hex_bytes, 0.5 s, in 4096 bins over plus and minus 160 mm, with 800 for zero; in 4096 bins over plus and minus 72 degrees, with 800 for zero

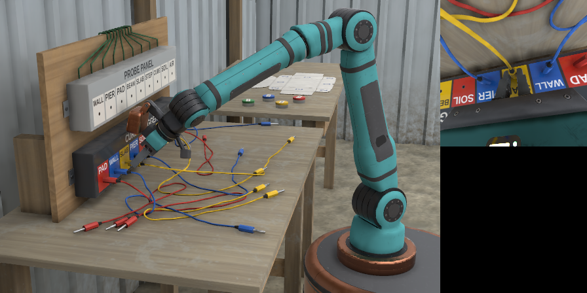R -237 560 1662, -67 72 18, -26 0 -97, 14. Camera 637, 0 30 95, 100 1 0

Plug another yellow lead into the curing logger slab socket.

79A7FD874800800800F01
